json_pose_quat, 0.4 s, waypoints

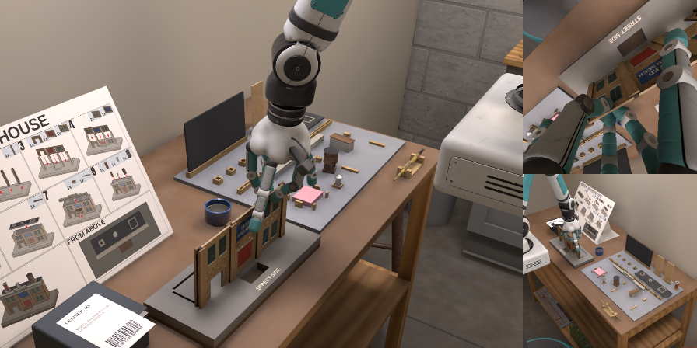R 441 169 137, 11 0 -99, 99 -2 11, 2, tips 0 -7 146, 98 -32 142, 6 8 148, -6 8 148, -90 -29 145. Base. Camera -16 952 690, 45 -74 -49, -84 -54 4
{"arm": {"position": [0.441, 0.169, 0.137], "rotation": [0.040, 0.712, 0.700, 0.040], "gripper": 0.002, "thumb": [0.000, -0.007, 0.146], "index": [0.098, -0.032, 0.142], "middle": [0.006, 0.008, 0.148], "ring": [-0.006, 0.008, 0.148], "little": [-0.090, -0.029, 0.145]}, "base": [0.000, 0.000, 0.000]}

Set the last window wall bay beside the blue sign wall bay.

{"arm": {"gripper": 0.005, "thumb": [0.000, -0.009, 0.146], "index": [0.097, -0.031, 0.142], "middle": [0.007, 0.009, 0.148], "little": [-0.091, -0.029, 0.145]}}
